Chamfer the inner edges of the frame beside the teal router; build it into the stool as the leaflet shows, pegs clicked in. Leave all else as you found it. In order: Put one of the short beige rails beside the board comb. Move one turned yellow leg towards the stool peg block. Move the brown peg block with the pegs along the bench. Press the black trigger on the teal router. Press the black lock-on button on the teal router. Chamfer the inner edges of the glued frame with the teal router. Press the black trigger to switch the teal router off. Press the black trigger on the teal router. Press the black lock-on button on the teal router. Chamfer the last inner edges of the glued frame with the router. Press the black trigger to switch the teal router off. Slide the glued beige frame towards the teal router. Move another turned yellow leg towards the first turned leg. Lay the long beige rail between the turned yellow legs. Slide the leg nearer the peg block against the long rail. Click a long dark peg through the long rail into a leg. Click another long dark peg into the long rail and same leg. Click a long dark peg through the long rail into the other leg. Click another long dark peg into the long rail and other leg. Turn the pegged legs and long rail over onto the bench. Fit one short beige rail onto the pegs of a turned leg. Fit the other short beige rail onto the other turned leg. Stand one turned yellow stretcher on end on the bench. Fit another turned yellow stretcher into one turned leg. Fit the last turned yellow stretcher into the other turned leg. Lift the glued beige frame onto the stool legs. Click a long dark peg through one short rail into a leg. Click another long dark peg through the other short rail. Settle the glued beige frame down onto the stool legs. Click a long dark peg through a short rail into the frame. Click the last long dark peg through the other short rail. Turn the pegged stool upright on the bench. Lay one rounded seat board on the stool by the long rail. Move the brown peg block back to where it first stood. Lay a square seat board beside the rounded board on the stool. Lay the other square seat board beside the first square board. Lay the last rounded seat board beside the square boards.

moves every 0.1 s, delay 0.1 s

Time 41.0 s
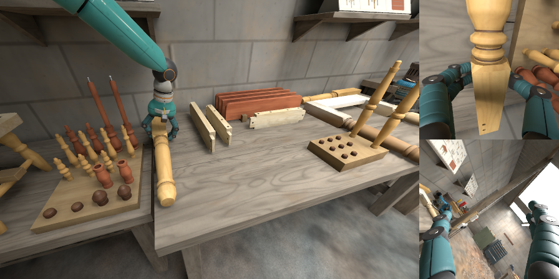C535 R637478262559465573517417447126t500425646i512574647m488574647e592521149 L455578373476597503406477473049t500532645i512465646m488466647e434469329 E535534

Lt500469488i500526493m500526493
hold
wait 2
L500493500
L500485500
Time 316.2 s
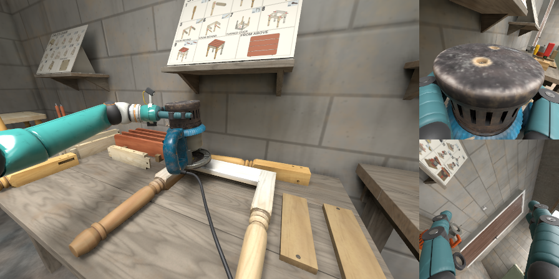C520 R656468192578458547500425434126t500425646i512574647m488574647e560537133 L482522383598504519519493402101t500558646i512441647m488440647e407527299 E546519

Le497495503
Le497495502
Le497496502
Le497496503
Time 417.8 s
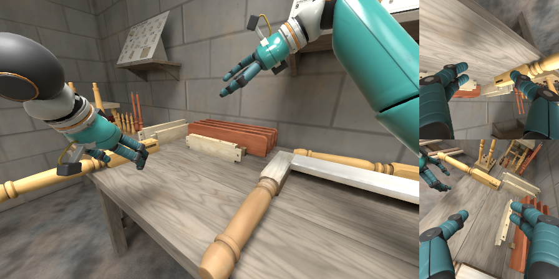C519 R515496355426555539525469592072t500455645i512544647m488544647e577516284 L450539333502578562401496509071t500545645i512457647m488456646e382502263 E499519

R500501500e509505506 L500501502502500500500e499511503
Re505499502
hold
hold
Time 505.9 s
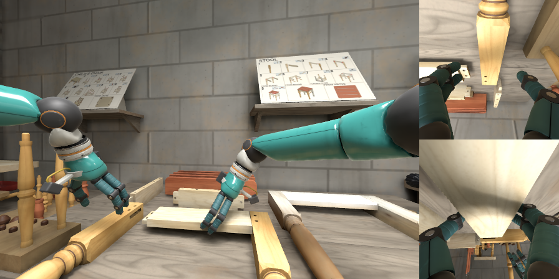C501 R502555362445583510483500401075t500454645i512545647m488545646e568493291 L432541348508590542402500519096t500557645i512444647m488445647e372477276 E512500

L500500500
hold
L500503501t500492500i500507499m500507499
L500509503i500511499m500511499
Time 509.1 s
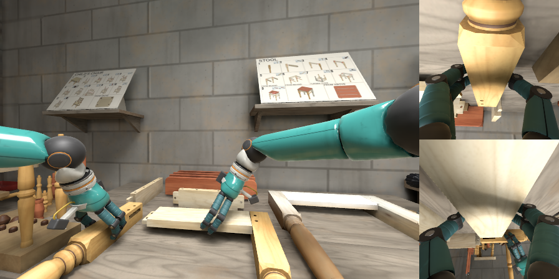C501 R502555362445583510483500401075t500454645i512545647m488545646e568493291 L432559352508590542401500517046t500532645i512468647m488468647e374490277 E512500

Lt500468488i500526492m500526492
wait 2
L503500498
L506500497
R501498500 L509500496500499500500
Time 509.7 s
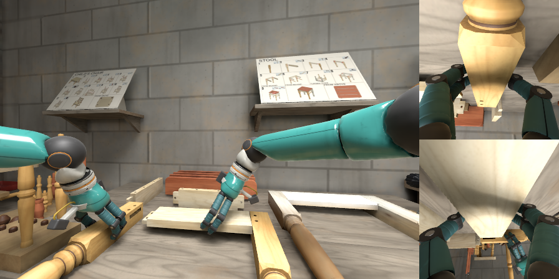C501 R502555362445583510483500401075t500454645i512545647m488545646e568493291 L433559351508590542401500517045t500531645i512469646m488469646e374490277 E512500

R501498500500500501500 L511500496
L511500496
R500499499 L511499496
R500498499 L512499495500499500500
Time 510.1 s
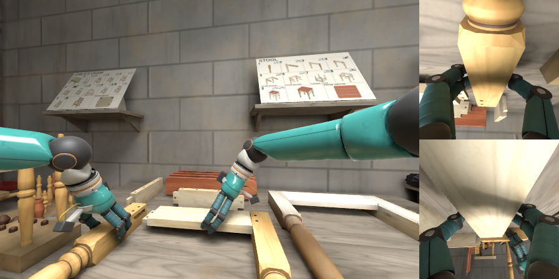C501 R502555362444583510483500401075t500454645i512545647m488545646e568494291 L437560350507590542401500516045t500531645i512469646m488469646e376493279 E512500

R500498499500499501500 L512500496
L509500497
L507500497
hold
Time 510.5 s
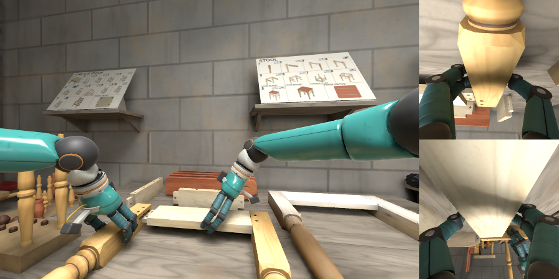C501 R502555362444582510484500401075t500454645i512545647m488545647e569494291 L442559348507590542401501516045t500531645i512469646m488469646e377495280 E512500

L501500499
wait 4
R500498500
hold
hold
hold
L501500499
L502500498
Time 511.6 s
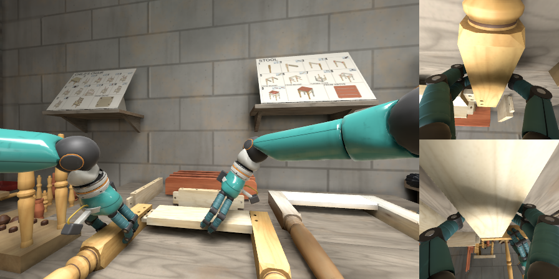C501 R502555362444582510483500401075t500454645i512545647m488545647e569494291 L442559348507590542401501516045t500531645i512469646m488469646e378496280 E512500

R501499500500500500500
hold
L501500500
hold
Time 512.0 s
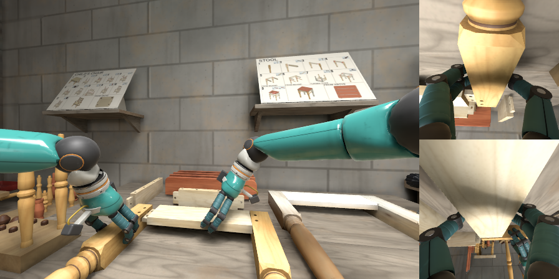C501 R502555362444582510483501401075t500454645i512545647m488545647e569494291 L443560347507590542401500516045t500531645i512469646m488469646e378496280 E512500

hold
L503499499
L505499499
L506500499
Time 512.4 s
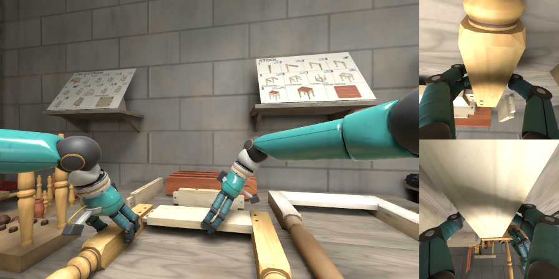C501 R502555362444582510483501401075t500454645i512545647m488545647e569494291 L443559347507590542401501516045t500531645i512469646m488469646e378496281 E512500

L506500499
hold
hold
L501500500
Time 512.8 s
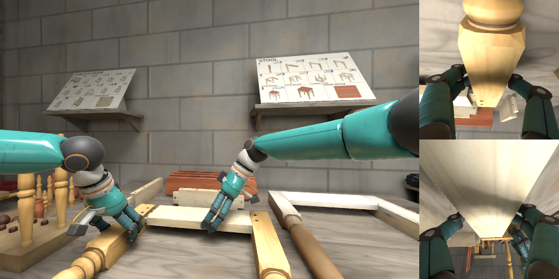C501 R502555362444582510483501401075t500454645i512545647m488545647e569494291 L445559347507590542401501516045t500531645i512469646m488469646e379498282 E512500

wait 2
L502500500
L504500499
L506500499
L508500499
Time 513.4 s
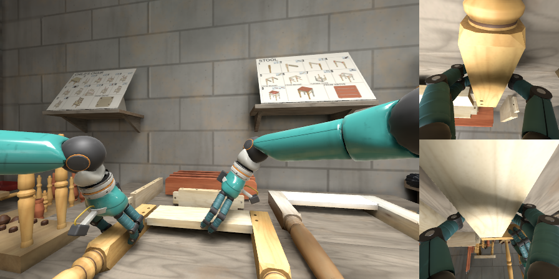C501 R502555362444582510483501401075t500454645i512545647m488545647e569494291 L446559347507590542401501516045t500531645i512469646m488469646e379498282 E512500

L508500499
L507500498
L506500498
L505500499
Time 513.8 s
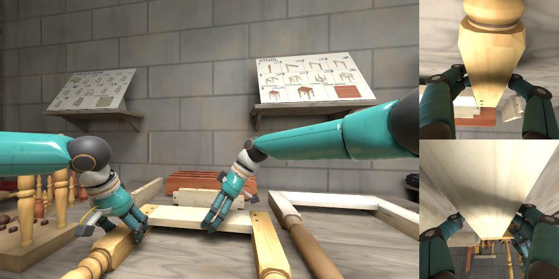C501 R502555362444582510483501401075t500454645i512545647m488545647e569494291 L449559346507590542401500516045t500531645i512469646m488469646e381500283 E512500

L504500499
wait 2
Rt500517498i500485499m500485499 Lt500483496i500513497m500513497
Rt500501500i500500501m500500501 Lt500499500i500501500m500501500
Rt500499500i500501500m500501500 Lt500501500i500498500m500499500
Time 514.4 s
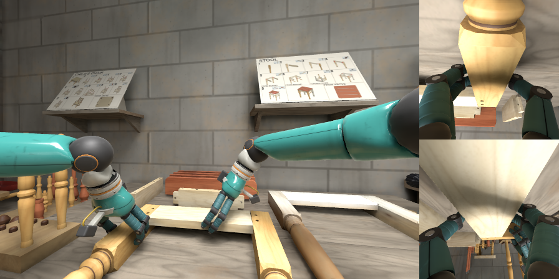C501 R503555362444582510483501401076t500453645i512546647m488546647e569494291 L450560346507590542401500515046t500532645i512469646m488469646e382501284 E512500

Rt500498500i500503500m500502500 Lt500502500i500497500m500497500
Rt500497500i500503500m500503500 Lt500502500i500496500m500495500
Rt500492500i500507500m500508500 Lt500506500i500492500m500492500
Rt500490500i500508500m500509500 L501500500t500509499i500490500m500490500
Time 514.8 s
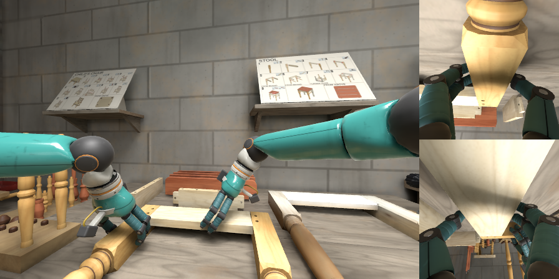C501 R502554362444582510483501401082t500450645i512549647m488549647e569493291 L450560346507590542401501515054t500537646i512466646m488466646e382501284 E512500

Rt500493500 Lt500509499
Rt500497500 Lt500504500
hold
hold
Lt500499500
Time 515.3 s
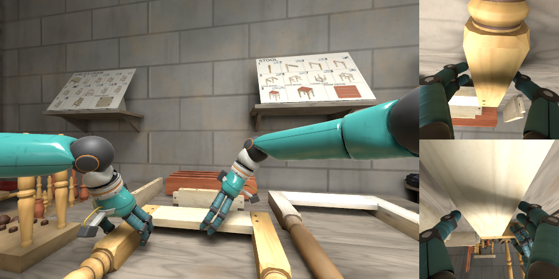C501 R502554362444582510483500401098t500442645i512556647m488557647e569494291 L451560346507590542401501516071t500545645i512457646m488457646e382501284 E512500

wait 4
R500498500 L500497500
R501494500 L500493499
R503487499 L500486498
R505479499 L499479497
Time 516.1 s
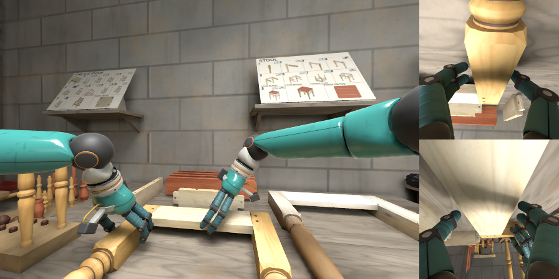C501 R503552362444582510484500401098t500442645i512556647m488557647e570493291 L451557346507590542401501516070t500544645i512457646m488457646e382500284 E512500

R506474500 L499475496
R505474499 L499473496
R505477499 L500476496
R504482500 L500481497
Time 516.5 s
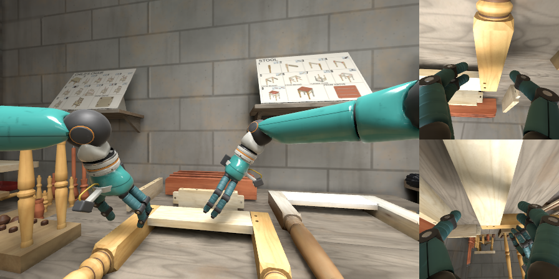C501 R505541361444582510484501401098t500442645i512556647m488557647e575488291 L450546344507590543401501516070t500544645i512457646m488457646e380494284 E512500

R502488500 L500488498
R501495500 L500495500
hold
hold
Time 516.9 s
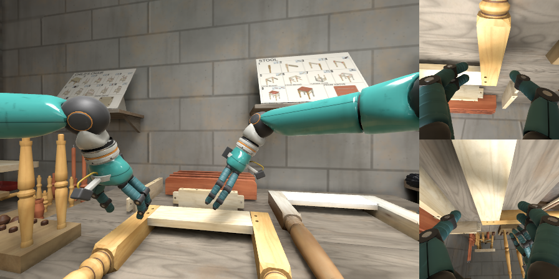C501 R506537361443582510484500401098t500442645i512556647m488557647e576485291 L450542343507590542401501515070t500544645i512457646m488457646e380491285 E512500

hold
hold
R500501500
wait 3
Lt500501501i500498501m500498501
Lt500509502i500491502m500491502
Lt500519503i500481502m500480502
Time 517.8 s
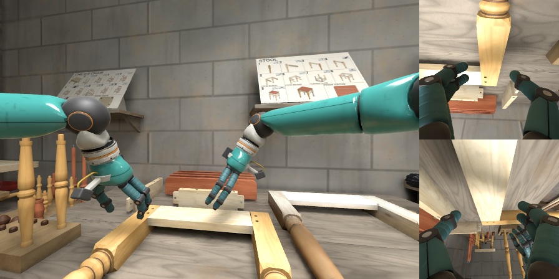C501 R506537361443582510484500401098t500442645i512556647m488557647e576486291 L450542344507590542401501515073t500545646i512455647m488456647e380491285 E512500

Lt500526500i500479500m500478500
Li500479498m500479498
Lt500511498i500486498m500487498
Lt500507498
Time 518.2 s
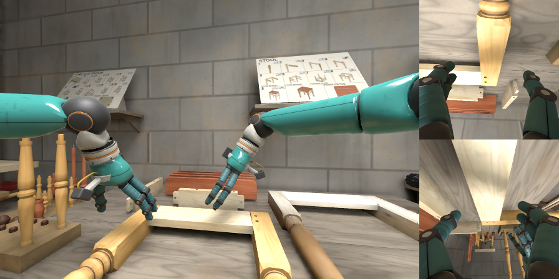C501 R506537361443582510484500401098t500442645i512556647m488557647e576486291 L450542343507590542401501515123t500571647i512431648m488431648e380491285 E512500

Lt500504499
Lt500502499m500499500
L497496507t500491500i500509500m500508500
L493490518501499498500t500488500i500512500m500512500
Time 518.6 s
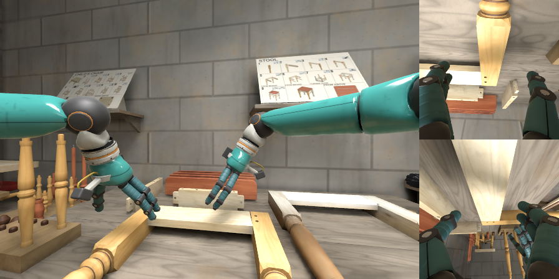C501 R506537361443582510484500401098t500442645i512556647m488557647e576486291 L450542344507590542401501516126t500575646i512426647m488426647e380491285 E512500

L488482529502498496500t500489500i500511500m500511500
L483476538503497494500t500491499i500510499m500510499
L480472541504495493500t500493500i500511500m500511500
L478469541504493492500t500494500i500511500m500511500
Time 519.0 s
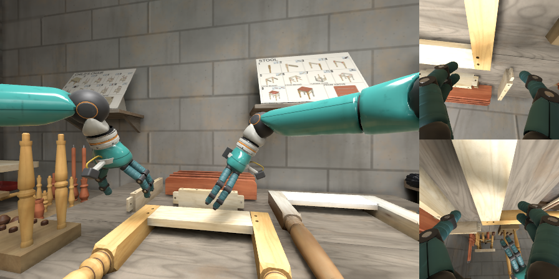C501 R506537361443582510484500401098t500442645i512556647m488557647e576486291 L444533358512588546401507512102t500561646i512442647m488442647e379487285 E512500

L476468539505492492500t500494500i500512500m500512500
L474467537506491491500t500493500i500511497m500511497
L472467535506489490500t500493500i500511493m500511493
L471467532505488490500t500492500i500513486m500512486
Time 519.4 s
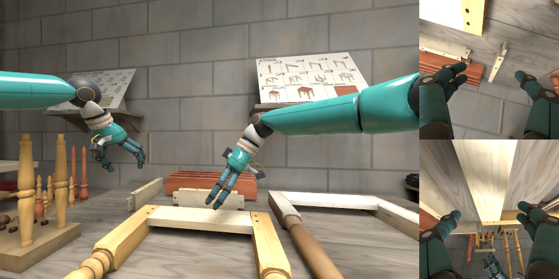C501 R506537361443582510484500401098t500442645i512556647m488557647e576486291 L433518375517583554402520500080t500553646i512456645m488456645e379484285 E512500

L468467530505486490500t500491498i500512487m500512487
L466468528505485489500t500491494i500511491m500511491
L463468526505483488500t500491490i500510496m500511496
L461469524505482487500t500490487i500509499m500509499
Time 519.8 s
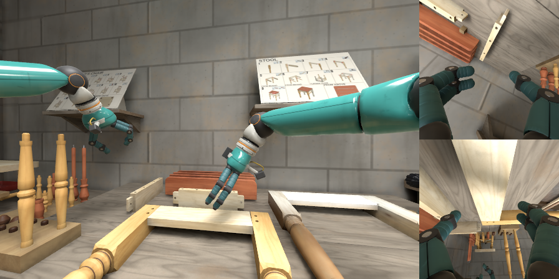C501 R506537361443582510484500401098t500442645i512556647m488557647e576486291 L418504389517576563409537481054t500542642i512471631m488471631e379481286 E512500

L459472521504480486500t500489489i500506499
L457474518503478484500t500491494i500505500m500505500
L457477514503479485500t500493498
L457482508501481489500t500494500e499491498
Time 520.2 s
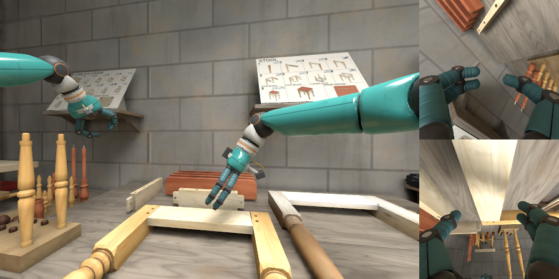C501 R506537361443582510484500401098t500442645i512556647m488557647e576486291 L400491398513569572430557458033t500529630i512479631m488479631e380479287 E512500

L460492495496489498500t500495500e496486494
L462505480490499511500t500497499e493485490
L465518471486505517500t500496498i500503499m500503499
L470529469483506514500t500499500i500501500m500501500
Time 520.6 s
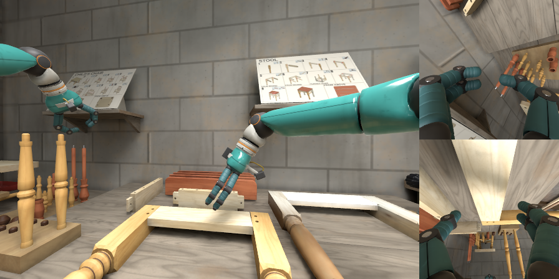C501 R506538361443582510484500401098t500442645i512556647m488557647e576486291 L382490393502575566433550445026t500524629i512480631m488480631e378473285 E512500

L476537470482505509500t500497499i500503499m500503499
L481543473483503505500t500498501i500499500m500499500
L485546476484500502500
L489548477485498500500
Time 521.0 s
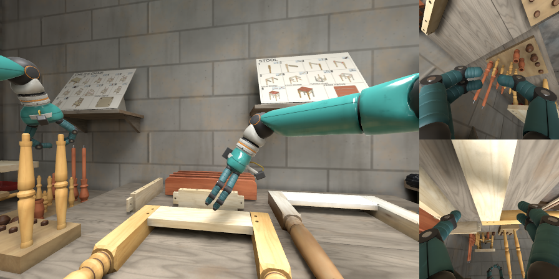C501 R506538361443582510484500401098t500442645i512556647m488557647e576486291 L371508380495589545424526440022t500521629i512482630m488482630e375472281 E512500

L492549478486497498500
L494551478486496496500
L496550477487494496500
L497550477488493496500
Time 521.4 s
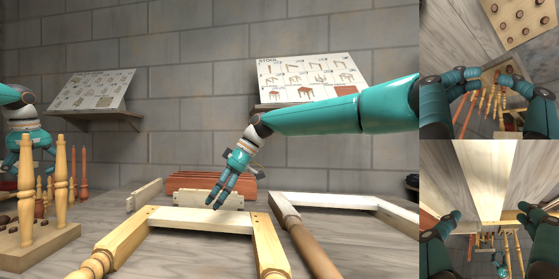C501 R506538361443582510484500401098t500442645i512556647m488557647e576486291 L368530369497597525429515432022t500521630i512481630m488481630e375479281 E512500

L498545478490494496500
L499535483493495496500
L499521489495496498500
L500508495
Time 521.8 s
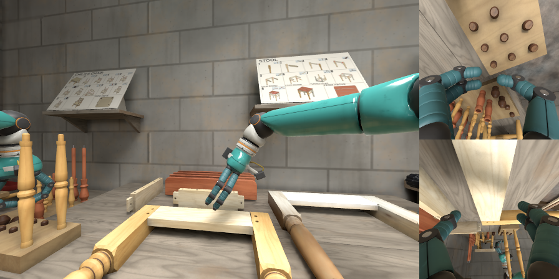C501 R506538361443582510484500401098t500442645i512556647m488557647e576486291 L367548361502599511436510424022t500521630i512481630m488481630e375486280 E512500

hold
L500500500
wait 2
L499505500
L498511500
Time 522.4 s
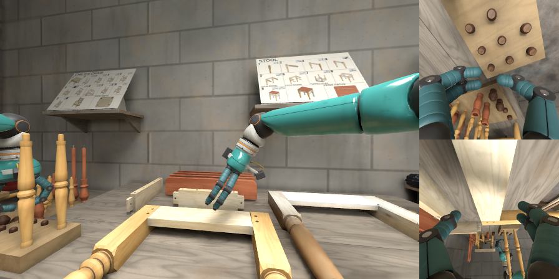C501 R506538361443582510484500401098t500442645i512556647m488557647e576486291 L367549360501599510436509423022t500521630i512481630m488481630e375487280 E512500

L498515499
L498517499
L498515500
L499511500
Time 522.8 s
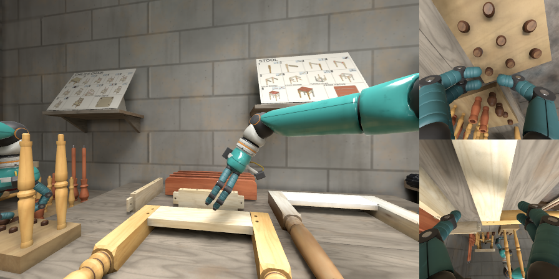C501 R506538361443582510484500401098t500442645i512556647m488557647e576486291 L366555359501599510436508423022t500521630i512481630m488481630e376490280 E512500

L500509500
L499508500
L499507500
L500507500
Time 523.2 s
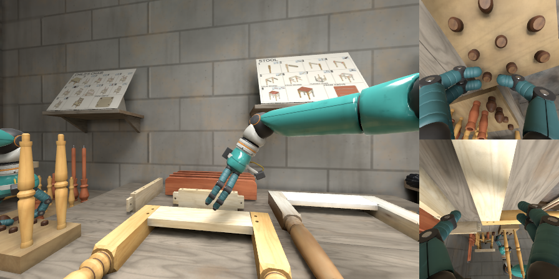C501 R506538361443582510484500401098t500442645i512556647m488557647e576486291 L366559360501599510436509423022t500520629i512481630m488481630e377492280 E512500

R499501501
R499501501 Lt500502502
Lt500502503
Lt500503503
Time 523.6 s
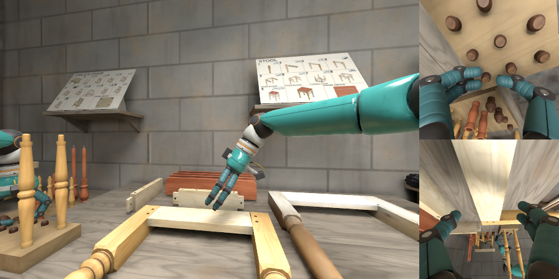C501 R506538362443582510484500401098t500442645i512556647m488557647e576486291 L365560360501600510436508423021t500519627i512481630m488481630e377492281 E512500

Lt500499503i500504500m500504500
L501504501t500497502m500505500
L502502501i500505500
Lt500497501i500505500m500505500
Lt500498501i500505500m500505500
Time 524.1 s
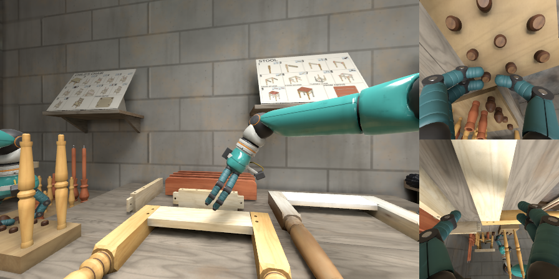C501 R506538362443582510484500401098t500442645i512556647m488557647e576486291 L366559360501600510436508423015t500517628i512485630m488485630e377492281 E512500

Lt500498501i500505500m500505500
Lt500497501i500505500m500505500
Lt500497501i500505500m500501500
Lt500502501i500500501
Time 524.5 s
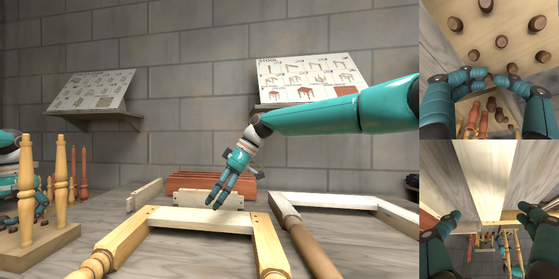C501 R506538362443582510484500401098t500442645i512556647m488557647e576486291 L366559360501599510436508423007t500514628i512490630m488490631e377492281 E512500

Lt500501500i500501499m500502499
Lt500500499
L500502500t500498500i500501499m500503499
hold
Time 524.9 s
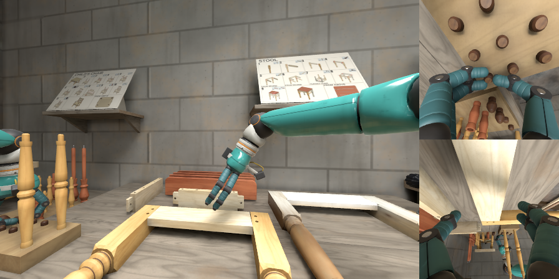C501 R506538362443582510484500401098t500442645i512556647m488557647e576486291 L366559360501599510436509423006t500514628i512491630m488490631e377492281 E512500

hold
hold
hold
hold
L500497500
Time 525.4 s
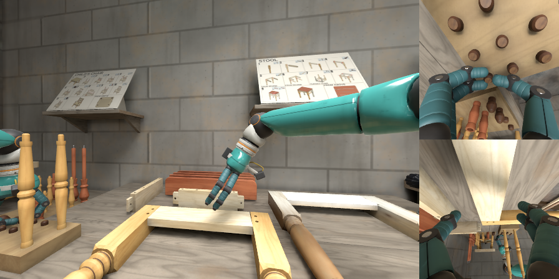C501 R506538362443582510484500401098t500442645i512556647m488557647e576486291 L366559360501599510436508423006t500513628i512491630m488491631e377492281 E512500

L500491500e498492499
L500485500e497489499
L500480500e497489498
L501480500e497490499
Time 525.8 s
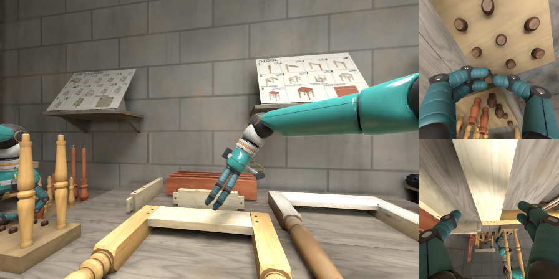C501 R506538361443582510484500401098t500442645i512556647m488557647e576486291 L366555360501599510436508423006t500514629i512491630m488491631e376490280 E512500

L501479502501500499500
L504472511505501498500
L507461521510502498500
L510456525513502497500
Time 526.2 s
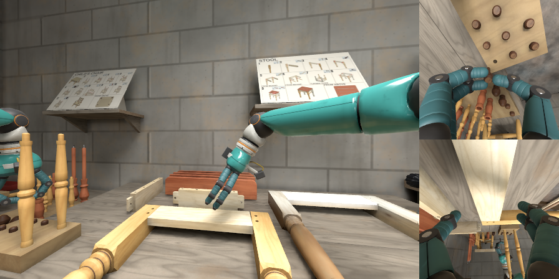C501 R506537362443582510484500401098t500442645i512556647m488557647e576486291 L367543363503599515436514425006t500514629i512491630m488491631e375485280 E512500

L512454527515502496500
L512453526515503497500
L511453525515503497500
L511451523515503497500
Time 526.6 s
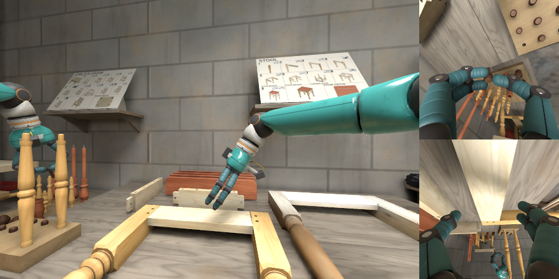C501 R506537362443582510484500401098t500442645i512556647m488557647e576486291 L373522375509593537434533432006t500514629i512491630m488491631e375479280 E512500

L512451522515503498500
L513450521515503498500e501486502
L512451521515503499500e503489505
L512451521515503500500e505494508
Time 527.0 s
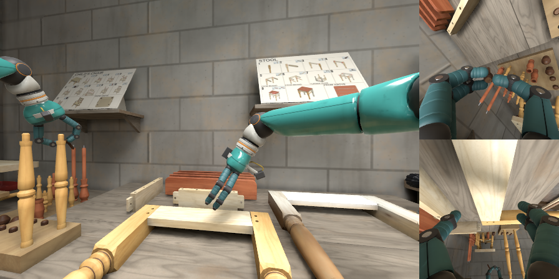C501 R506538361444582510484500401098t500442645i512556647m488557647e576486291 L378500385514582556432549445006t500514629i512491630m488491631e375474281 E512500

L514455523514504501500e508496510
L519467529512504505500e514498520
L525479536509504509500
L532501538503504514500
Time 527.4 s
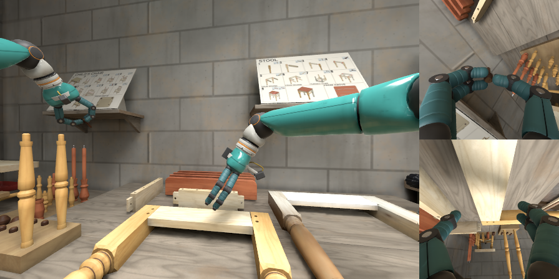C501 R506538362443582510484500401098t500442645i512556647m488557647e576486291 L386482397514570570427555459006t500514629i512491630m488491631e379472287 E512500

L537518536498504518500
L540526531494504521500
L542525525492505523500
L545524516492507519500
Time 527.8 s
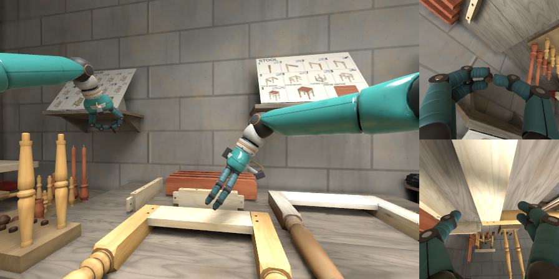C501 R506537362444582510484500401098t500442645i512556647m488557647e576486291 L402489412498575566412530463006t500514629i512491630m488491631e395473303 E512500

L545524507492508513500t500497499i500502500m500503499
L545527498491510505500
L545529492490511499500
L544530487490511497500
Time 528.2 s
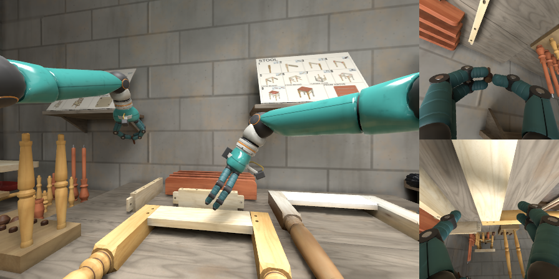C501 R506537362444582510484500401098t500442645i512556647m488557647e576486291 L422501414495583556404512474005t500513629i512491631m488491631e409475311 E512500

L544530484489511497500
L542530480489511497500
L540531477488510498500
L536532473487509499500
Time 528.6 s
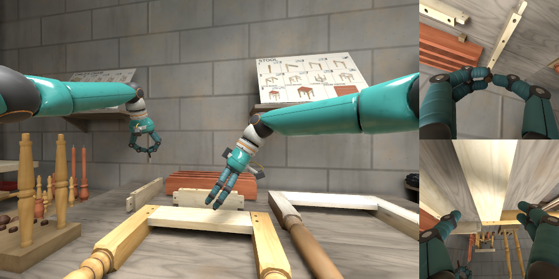C501 R506537362443582510484500401098t500442645i512556647m488557647e576486291 L441514406506591542402512488005t500513629i512491631m488491631e414480313 E512500

L532532470487508499500e505512500
L527533466486506500500
L522532463485504502500
L515534459485502504500
